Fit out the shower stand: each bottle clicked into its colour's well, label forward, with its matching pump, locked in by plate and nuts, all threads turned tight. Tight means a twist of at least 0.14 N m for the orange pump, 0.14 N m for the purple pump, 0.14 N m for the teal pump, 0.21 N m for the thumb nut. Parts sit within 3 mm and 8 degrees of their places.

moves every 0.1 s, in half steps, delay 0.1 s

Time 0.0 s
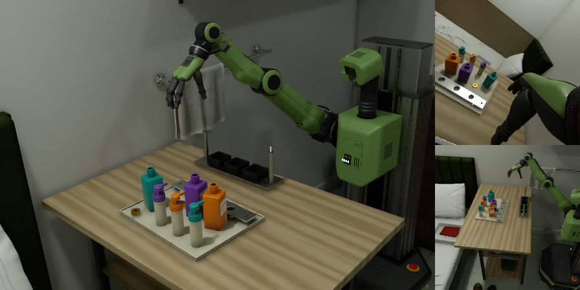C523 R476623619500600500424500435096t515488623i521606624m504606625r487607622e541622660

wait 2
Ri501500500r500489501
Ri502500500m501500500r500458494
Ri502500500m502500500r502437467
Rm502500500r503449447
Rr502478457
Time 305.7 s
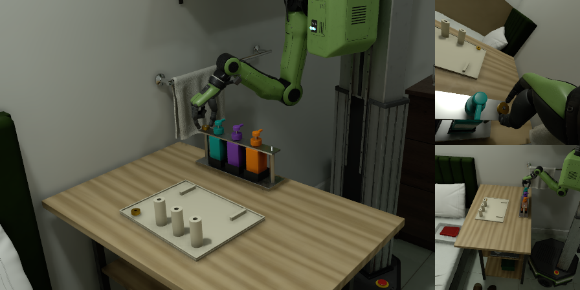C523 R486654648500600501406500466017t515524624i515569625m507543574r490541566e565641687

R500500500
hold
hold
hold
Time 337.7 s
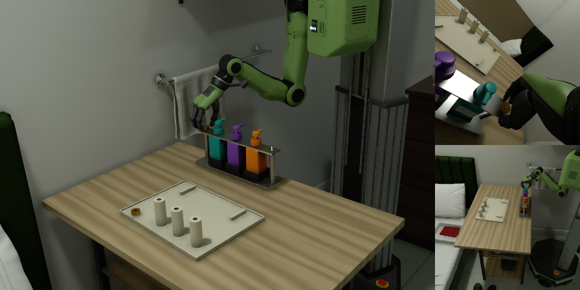C523 R487655647489598515419500441035t515521624i523572625m506572625r490540566e567641685

Rt500511500i500489500m500489500
Rt500503499i500500499m500499499r500500499
Rt502521492i498492496m500492495r500500497
Rt504537482i497483493m499484491
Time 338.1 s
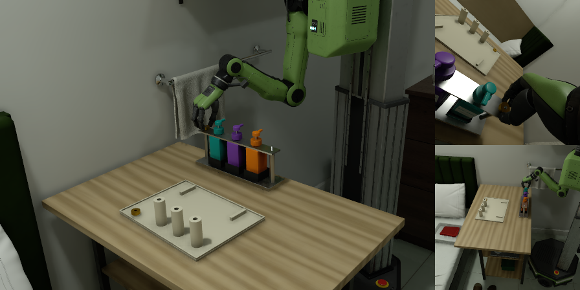C523 R487655647489598514419500441022t515528625i524565626m506564626r490540566e567641685

R500500500t506543476i497478491m499479489r500500497
Rt505541477r500500497
Rt505542477i497476491m499477489r500500497
Rr500500497
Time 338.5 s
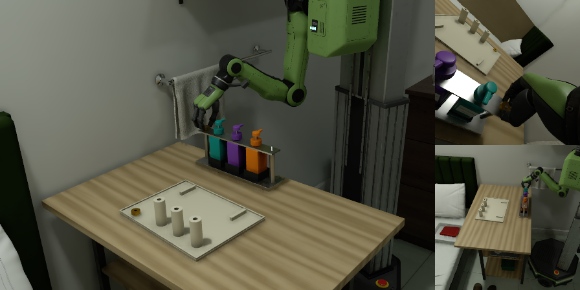C523 R487655647489598515419500441018t517532623i523565624m506564624r490540562e568642685

Rt504542477r500501497
hold
Rt503543476i496478491r500501497
R501500497497506497500
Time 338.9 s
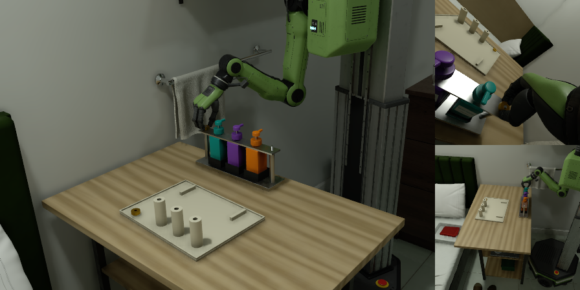C523 R487655648489598514419500441018t518531624i525564625m510564625r490541559e567641685

R500500500488520492500
R500500500483530490500m495477488r500501499
R500500500480536488500
R499500503478538489500
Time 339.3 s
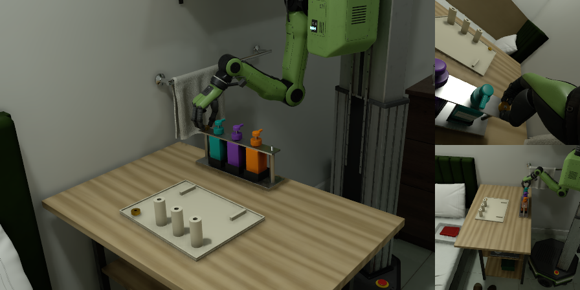C523 R487655648495599508413499451017t516531624i526563625m508564625r490542556e567641686

R496500501477536492500m502481490r500501499
R496498501483528494500
hold
hold
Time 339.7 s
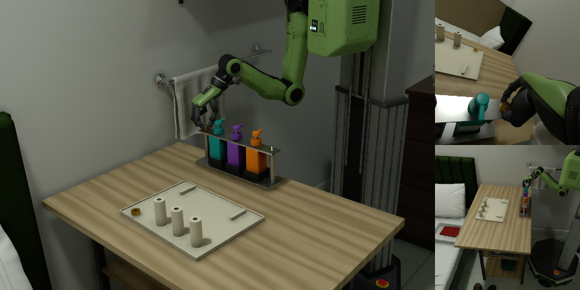C523 R487655648501600494404500474014t511533623i527562625m501561623r490543555e567641688

Rt512541477i493479490m504482491
hold
Rt512540478i494478490
Ri496474489
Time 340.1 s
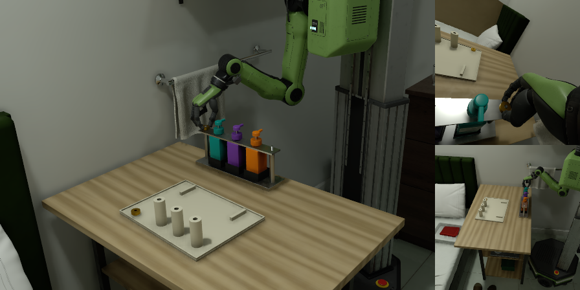C523 R487655648502600494403500475016t512532623i524565625m503561624r490543555e567641688

R499500496493508499500t510542477
R499500496486520497500
R499502498479530496500t509541478i488480491m500482491
R500502500475534497500t510538481i488482492m501483492
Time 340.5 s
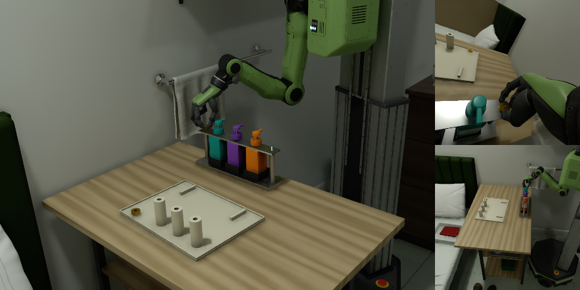C523 R487655648502599489402500482013t513532623i532558624m505561624r490543555e567641689

R498504501480526497500t512536482i491483492m502484492
R497510503490514497500t507528486i498486494
R498512501
Rt505528486m498483491
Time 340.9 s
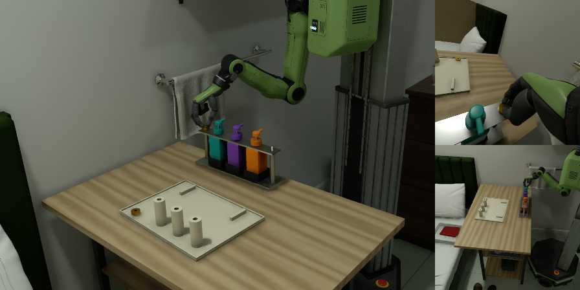C523 R487654648500597476400499499009t514537622i524560624m507563626r490543555e569642692

Rt505527486i497487494
Rt505526487i497487495m498484492
hold
R499510503t505523489i498489495m500487493r500499501
R499506503t503507497i499499499m501497497r500498505
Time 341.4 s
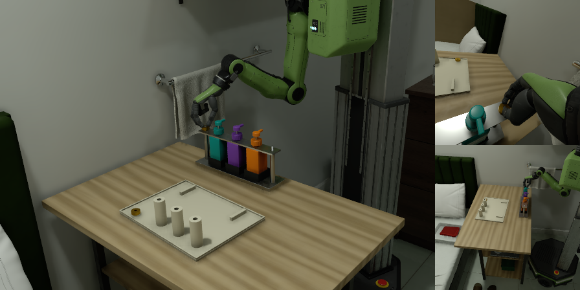C523 R487654647500597475400499499009t513538622i523560624m504562625r490543555e569642692

R499500503t502489502i500510501m501508500r500496507
R499492503t502481503i500514502m501512501r500497507
R499484503t502479503i501515501m501512501r500499506
R500478500t500486501i501507500m501506500r500501504
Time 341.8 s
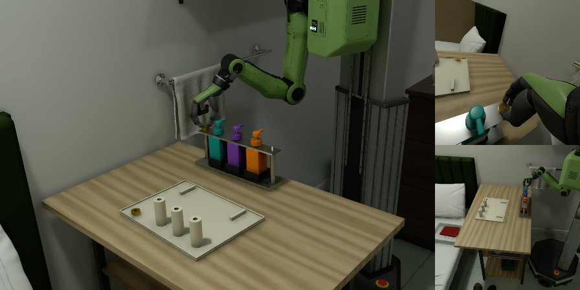C523 R487653648500597476400500499023t515530623i523568625m505569625r490539562e568642691

R500480500500502500500t500496500i500501500m501501500
R500488500t500501500
R500494500t500502500
R500496500
